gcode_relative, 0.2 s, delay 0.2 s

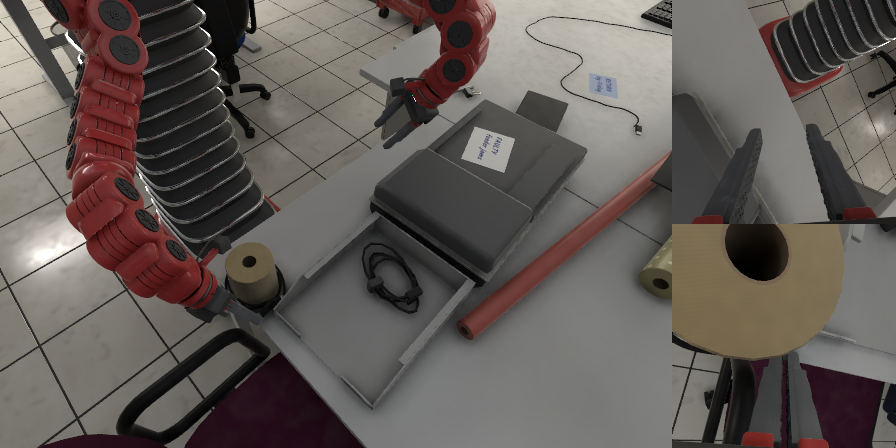R 661 -240 23, 29 38 -88, 91 16 37, 4. L 576 202 167, -47 -16 -87, -85 34 40, 44. Camera 981 -352 730, -42 43 -80, 69 72 2

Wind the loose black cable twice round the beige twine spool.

T1 G91 G1 X0.8 Y4.2 Z-0.1 A0.1 B0.0 C1.2 S0.0
